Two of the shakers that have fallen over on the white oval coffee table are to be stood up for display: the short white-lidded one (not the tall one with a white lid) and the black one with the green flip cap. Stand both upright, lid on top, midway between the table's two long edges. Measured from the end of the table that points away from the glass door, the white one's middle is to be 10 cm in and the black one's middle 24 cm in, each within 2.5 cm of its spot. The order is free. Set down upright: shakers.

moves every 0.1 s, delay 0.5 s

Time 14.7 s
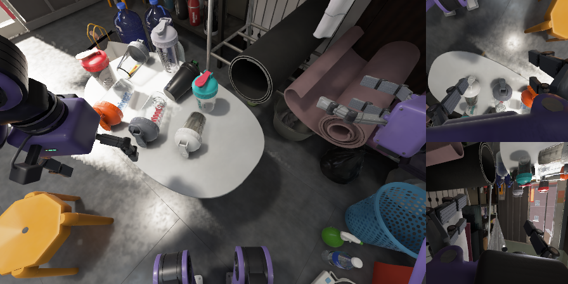C562 R571577319453535581412477459128e625572190 L438596289500600500400500494128e373568248

hold
R498504507496500500500
R494509518491501499500
R487513525486502499500
R480516526483503499500
R473516522482504498500
R468515517482505497500
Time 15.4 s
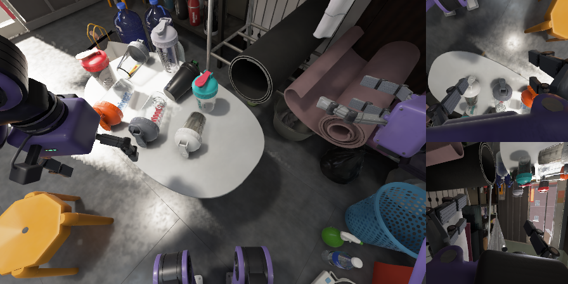C562 R571578321453536580412476459128e626572193 L438596289500600500400500494128e373568249

R465515513483505497500
R464515510483505497500
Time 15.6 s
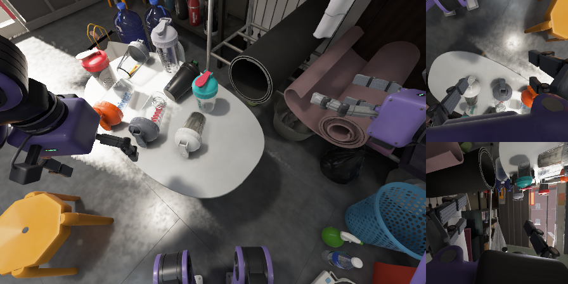C562 R568581326454545577411473463128e629572204 L438596289500600500400500494128e373568248

R463514507482505497500
R463513505483505497500
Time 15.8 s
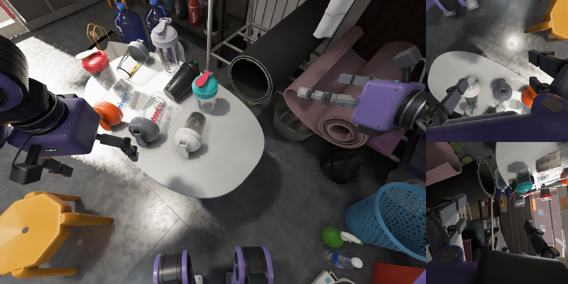C562 R562585331457556571410469470128e632572218 L438596289500600500400500494128e373568248

R462513503483506497500
R461513501483506496500
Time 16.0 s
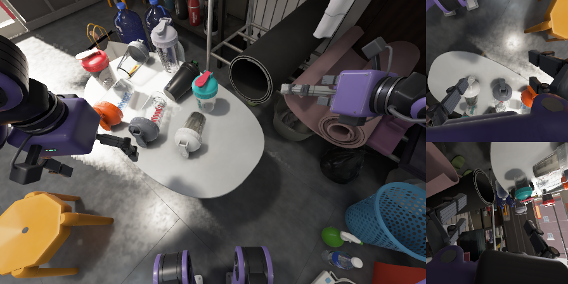C562 R552589335462568563408467480128e632570234 L438596289500600500400500494128e373568249

R460512500483506496500
R460512499484506496500
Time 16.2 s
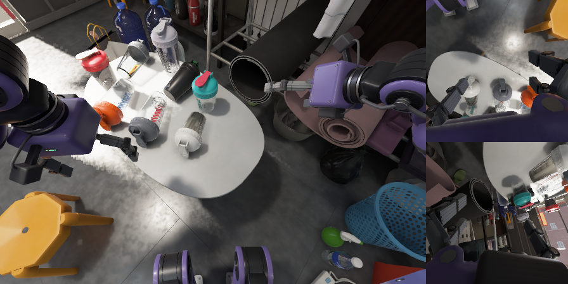C562 R546592336465575557407467486128e630568250 L438596289500600500400500494128e373568249

R458513497487505496500
R453515495491503497500
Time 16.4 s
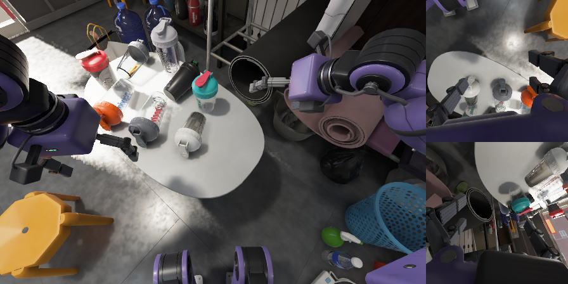C562 R538595337470582548405468496128e624569264 L438596289500600500400500494128e373568249

R451517493495501499500
R451518492498500500500
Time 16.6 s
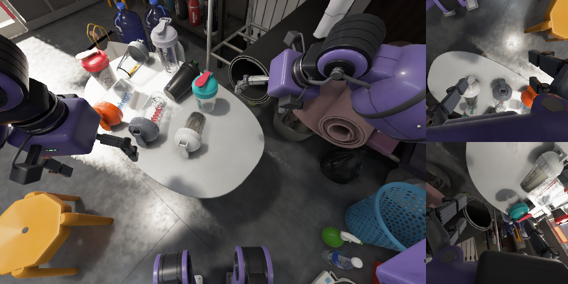C562 R529598337475589538404471505128e614572277 L438596289500600500400500494128e373568249

R455517490e468504516
R460516489e475501513
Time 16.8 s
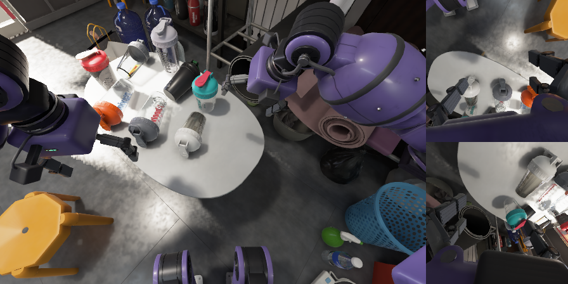C562 R520601337480593530404475512128e603575287 L438596289500600500400500494128e373568249

R468514489e477507506
R474513488
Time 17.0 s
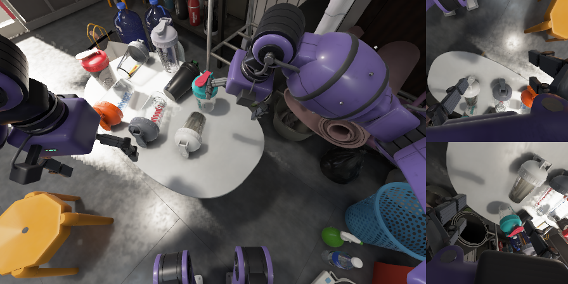C562 R509605335481595526404477514128e593579292 L438596289500600500400500494128e373568248

R484509491
R494504496
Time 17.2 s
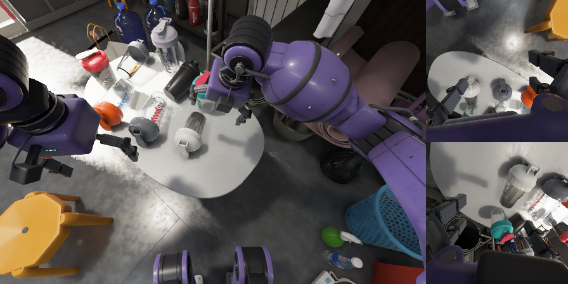C562 R496609333482595525403478514128e585581296 L438596289500600500400500494128e373568248

R499501499
hold
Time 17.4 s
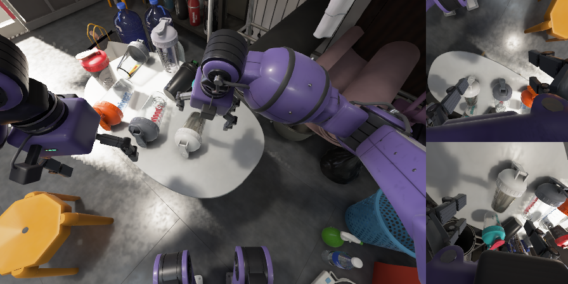C562 R491612331482595525404478514128e579582298 L438596289500600500400500494128e373568248

hold
R498509503
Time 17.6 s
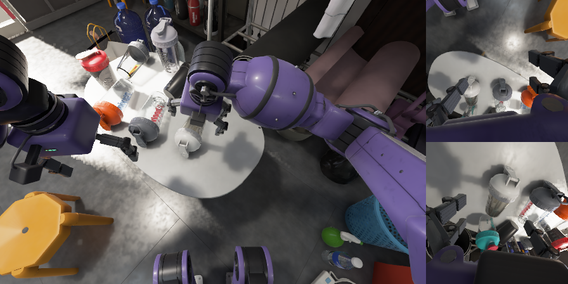C562 R487614328482595525404478514128e576584298 L438596289500600500400500494128e373568248

R496523507
R494533508
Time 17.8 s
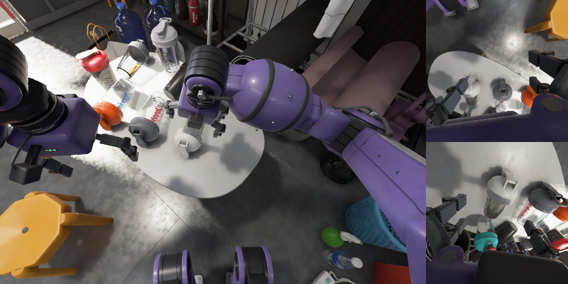C562 R486614328481595525404477514128e576584298 L438596289500600500400500494128e373568248

R493536509500499500500
R494535509
R494530508
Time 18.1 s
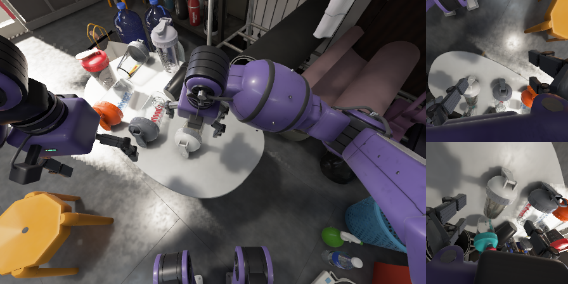C562 R486615328481595526404477514128e576585297 L438596289500600500400500494128e373568248

R495523506
R497518504
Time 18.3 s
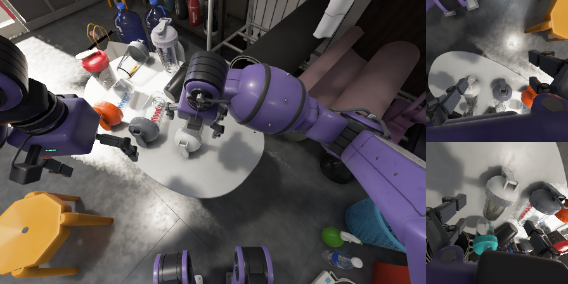C562 R485623331481595525404477514128e575587296 L438596289500600500400500494128e373568248

R498512503
hold
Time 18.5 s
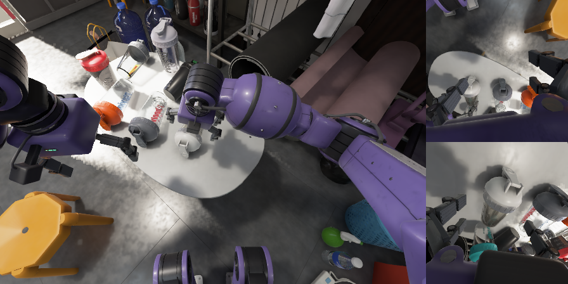C562 R484629332481595525403478513128e574589294 L438596289500600500400500494128e373568248

hold
R501500500500500500460
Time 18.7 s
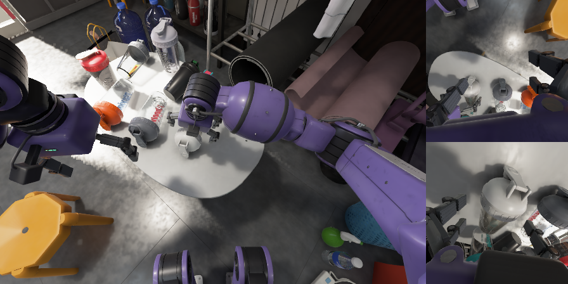C562 R482635334481595525403477513128e573591293 L438596289500600500400500494128e373568248

R500500500500500500460
R500500500500500500460
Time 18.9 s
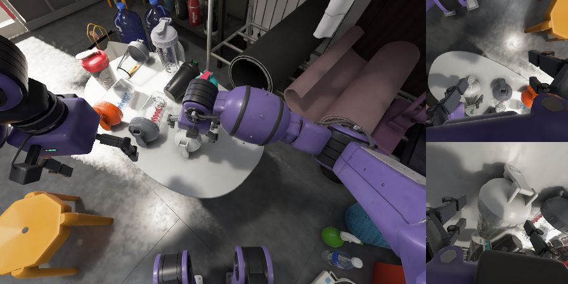C562 R482639335481595525403478513128e572592292 L438596289500600500400500494128e373568248

hold
R500500500500500500460
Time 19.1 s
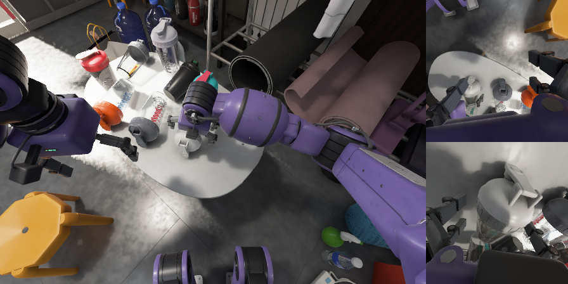C562 R481640335481595525404477513128e572592292 L438596289500600500400500494128e373568248

R500500500500500500460
R500500500500500500475
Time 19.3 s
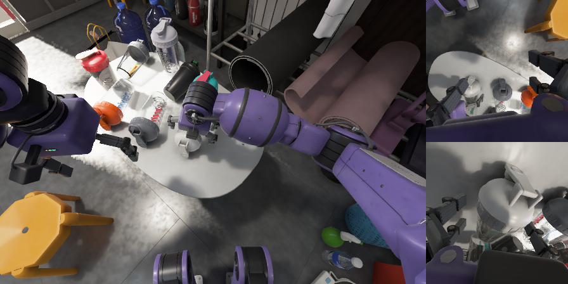C562 R481640335481595525404477513128e572592292 L438596289500600500400500494128e373568248

hold
hold
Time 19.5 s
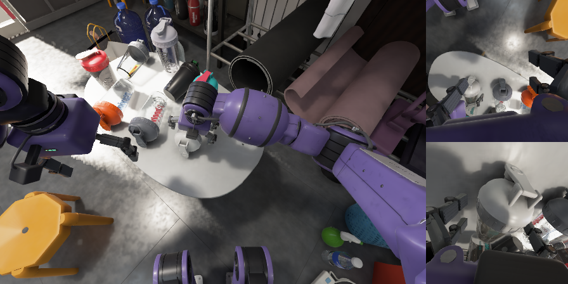C562 R481640335481595525404477513110e572592292 L438596289500600500400500494128e373568248

hold
hold
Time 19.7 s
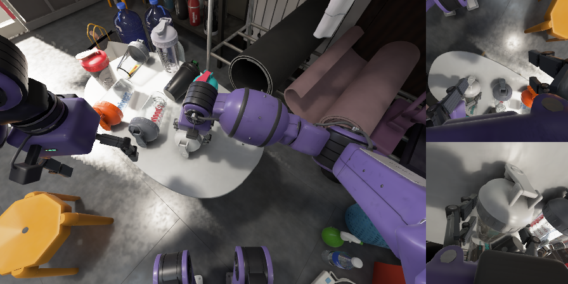C562 R481640335481595525404477513088e572592292 L438596289500600500400500494128e373568248

hold
hold
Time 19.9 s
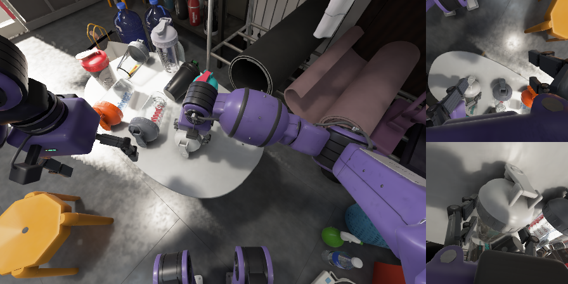C562 R481640335481595525404477513083e572592292 L438596289500600500400500494128e373568248

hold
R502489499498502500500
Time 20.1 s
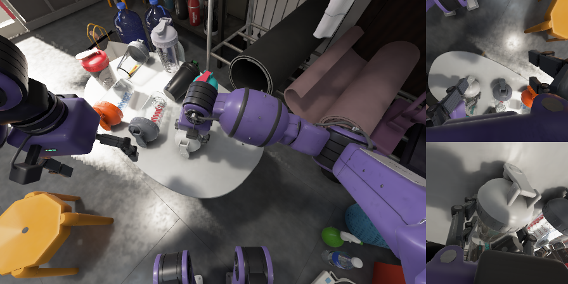C562 R481640335481595525404477513080e572592292 L438596289500600500400500494128e373568248

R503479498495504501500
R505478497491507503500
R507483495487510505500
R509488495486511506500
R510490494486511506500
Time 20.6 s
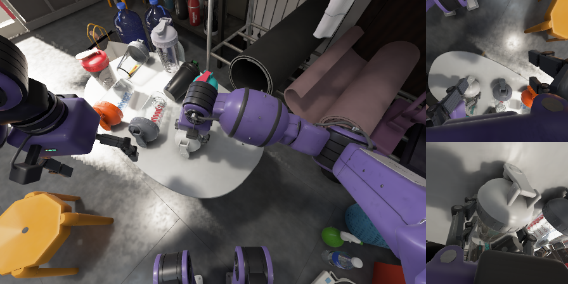C562 R482639335481595524404478514080e572591293 L438596289500600500400500494128e373568248

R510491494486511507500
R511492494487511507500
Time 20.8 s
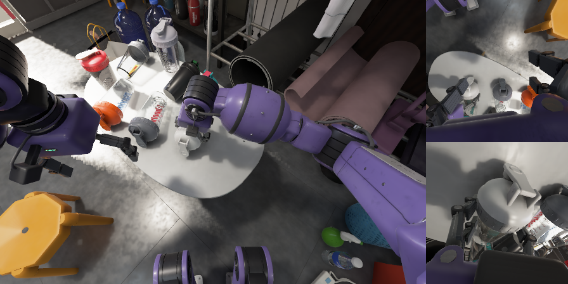C562 R482634334481596521405477519081e573590294 L438596289500600500400500494128e373568248

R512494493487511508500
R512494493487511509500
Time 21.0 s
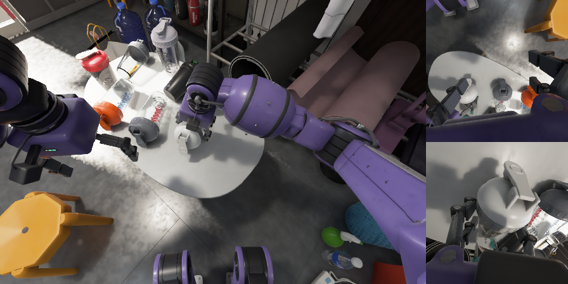C562 R484630333478597512408475529082e574590293 L438596289500600500400500494128e373568248

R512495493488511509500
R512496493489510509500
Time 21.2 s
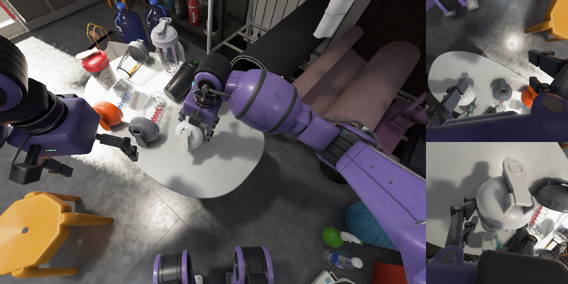C562 R487628332474596504412474540082e576591292 L438596289500600500400500494128e373568248

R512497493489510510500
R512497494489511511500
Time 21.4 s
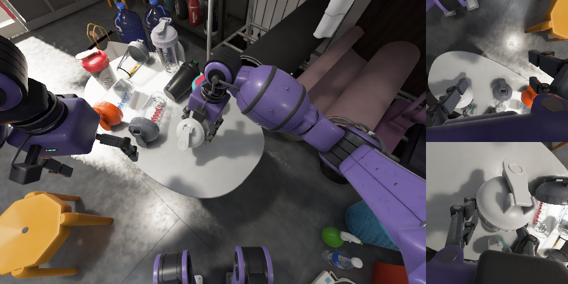C562 R490626330466594495419474552082e579592289 L438596289500600500400500494128e373568248

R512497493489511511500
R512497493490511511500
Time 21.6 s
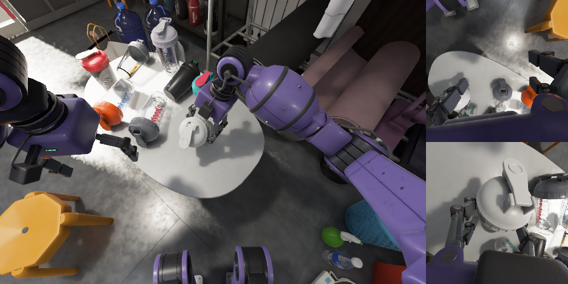C562 R492625329461591491424474560082e582594286 L438596289500600500400500494128e373568248

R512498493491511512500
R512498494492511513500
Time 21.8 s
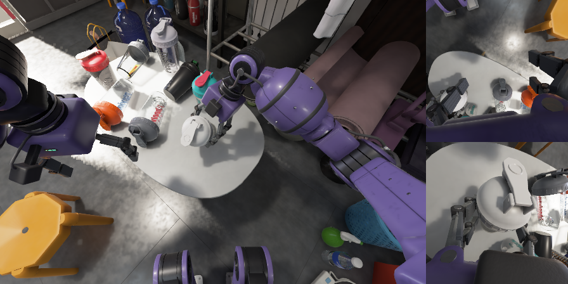C562 R495625327453587486431474568081e585596281 L438596289500600500400500494128e373568248

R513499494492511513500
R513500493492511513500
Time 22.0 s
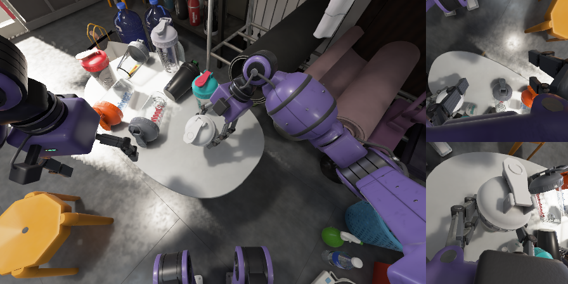C562 R498624325442580483442475577081e588598276 L438596289500600500400500494128e373568248

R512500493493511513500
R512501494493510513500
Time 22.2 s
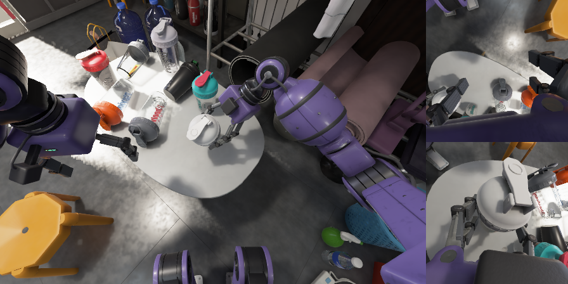C562 R500623324436575483449475582081e592600270 L438596289500600500400500494128e373568248

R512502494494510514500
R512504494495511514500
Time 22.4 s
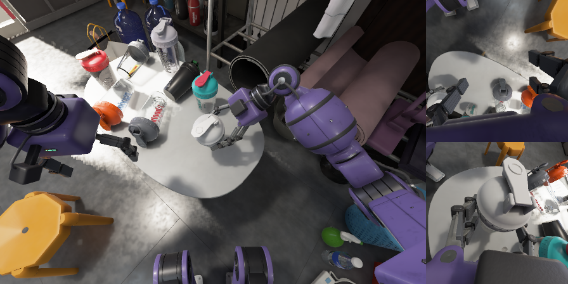C562 R503623323427567484459476588081e594603263 L438596289500600500400500494128e373568248

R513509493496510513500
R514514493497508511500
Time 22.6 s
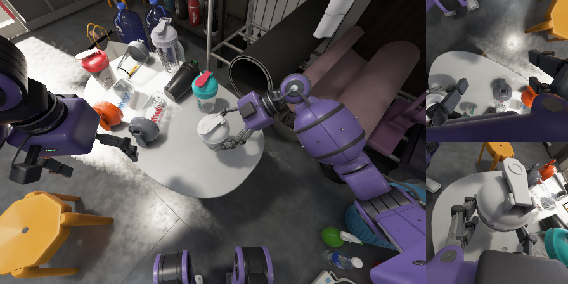C562 R506623321420558487469478592081e596605255 L438596289500600500400500494128e373568248

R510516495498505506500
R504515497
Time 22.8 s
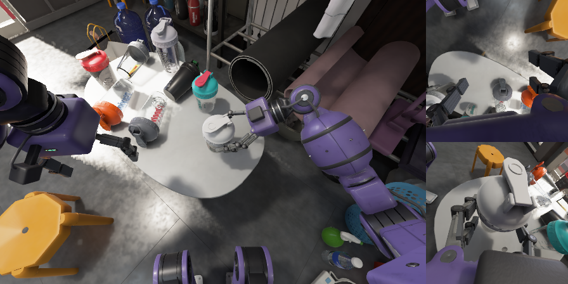C562 R509623320413549491479480596081e596607247 L438596289500600500400500494128e373568248

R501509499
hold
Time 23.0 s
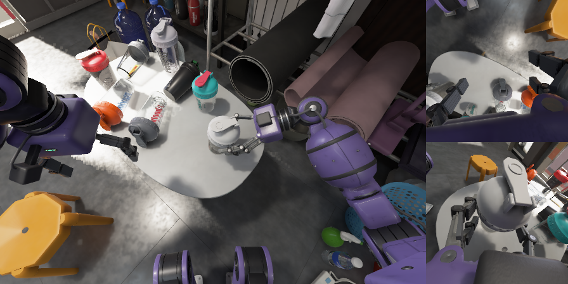C562 R511624318408539497489482598081e595610239 L438596289500600500400500494128e373568248

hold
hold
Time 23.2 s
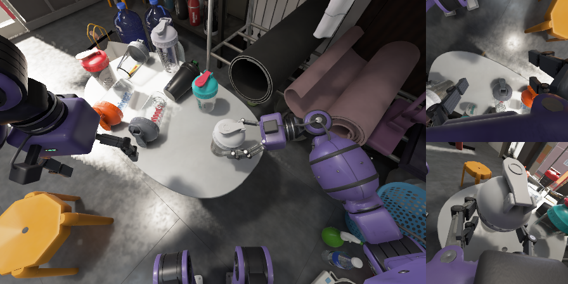C562 R514628317405532502496483598081e594611234 L438596289500600500400500494128e373568248

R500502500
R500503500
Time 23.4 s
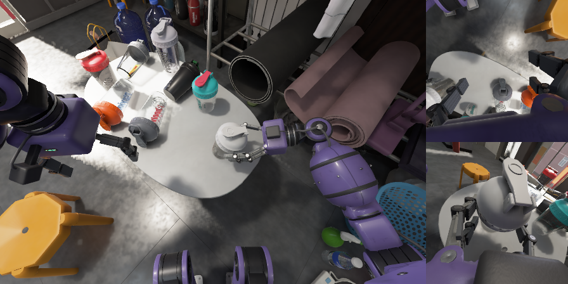C562 R515631316405532502497483599081e594611233 L438596289500600500400500494128e373568248

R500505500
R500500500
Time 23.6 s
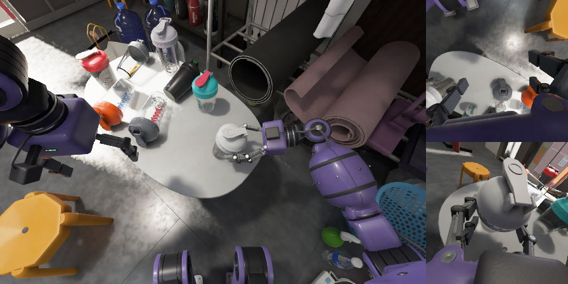C562 R515631316405532502496483599081e594611233 L438596289500600500400500494128e373568248

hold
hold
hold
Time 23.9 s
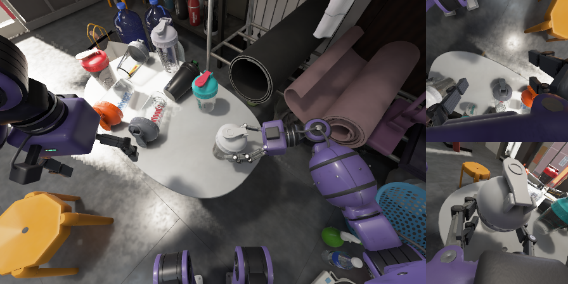C562 R515631316405532502496483599081e594611234 L438596289500600500400500494128e373568248

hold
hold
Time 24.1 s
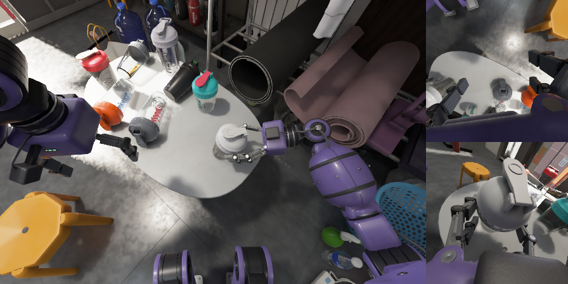C562 R515631316405532502496483599081e594611234 L438596289500600500400500494128e373568248

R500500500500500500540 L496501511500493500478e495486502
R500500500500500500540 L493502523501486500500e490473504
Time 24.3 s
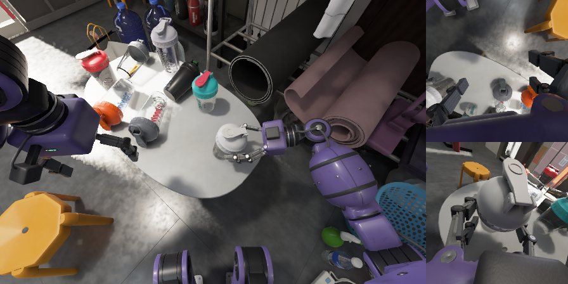C562 R515631316405532502496483599081e594611233 L438596289500600500400500494128e373568248

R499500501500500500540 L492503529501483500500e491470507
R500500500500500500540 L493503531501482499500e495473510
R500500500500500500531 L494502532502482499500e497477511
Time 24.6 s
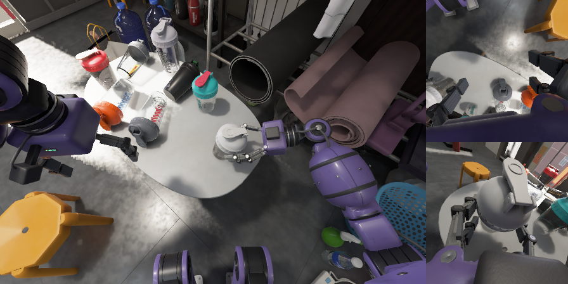C562 R515631316405532502496483599081e594611234 L438596290500600500400500492128e373568248

L495502532502482500500e499479514
L496502532502482500500e503486516
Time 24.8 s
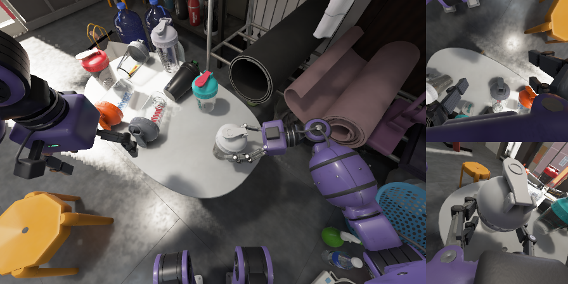C562 R515631316405532502496483599083e594611233 L437596294500600500401500483125e371562249

L497503533502482499500e507500515
L498503532502482499500
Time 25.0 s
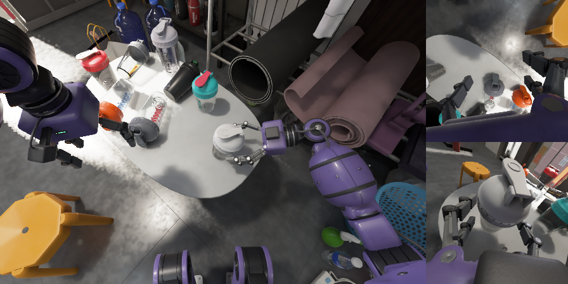C562 R515631316405532502496483599120e594611234 L435597303500600501406500466106e370556252

R502500500 L500503532501482499500
R511498500 L501502532501481499500e510501520
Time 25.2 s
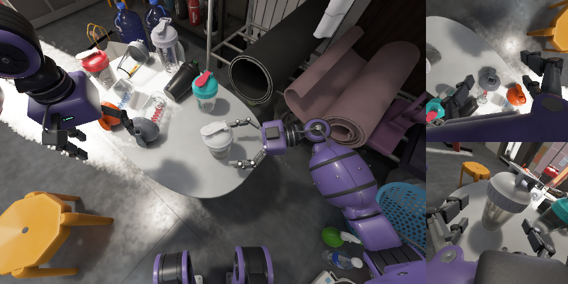C562 R515631316405532502496483599127e594611234 L434598310499600502412500453106e370552255

R523496499 L502502532502482500500e509497519
R533493499 L503502532502482500500e512504519
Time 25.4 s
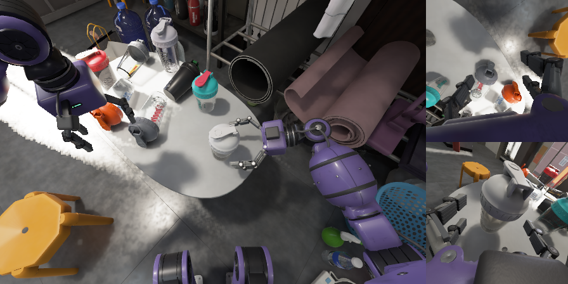C562 R515631316405532502496483599127e594611234 L433598315500600502417501444106e371552259

R539491499 L504503532502482499500
R542486498 L504503533502482499500
